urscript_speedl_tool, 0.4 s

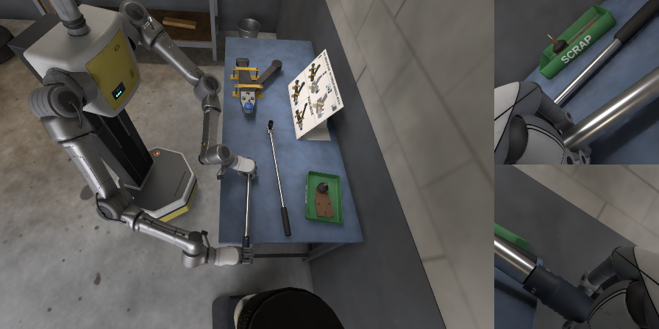R 73 1026 159, 67 74 6, 74 -67 -10, 0, tips 18 44 131, 26 60 133, 6 54 134, -11 58 129. L 72 998 507, 12 99 10, -99 12 4, 0, tips 19 -50 132, 24 -58 134, 6 -48 131, -11 -49 130. Base. Camera 1025, 6 87 50, 100 -7 0

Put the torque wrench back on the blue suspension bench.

speedl(in_tool([-0.001, -0.009, 0.009, 0.00, 0.00, 0.00]), a=5) # right
rq_move(255) # right
set_thumb([0.000, 0.000, 0.000]) # right
set_index([0.000, 0.000, 0.000]) # right
set_middle([0.000, 0.000, 0.000]) # right
set_ring([0.000, 0.000, 0.000]) # right
speedl(in_tool([0.002, 0.001, 0.013, 0.00, 0.00, 0.00]), a=5) # left
rq_move(255) # left
set_thumb([0.000, 0.000, 0.000]) # left
set_index([0.000, 0.000, 0.000]) # left
set_middle([0.000, 0.000, 0.000]) # left
set_ring([0.000, 0.000, 0.000]) # left
set_base([0.000, 0.000, 0.000])
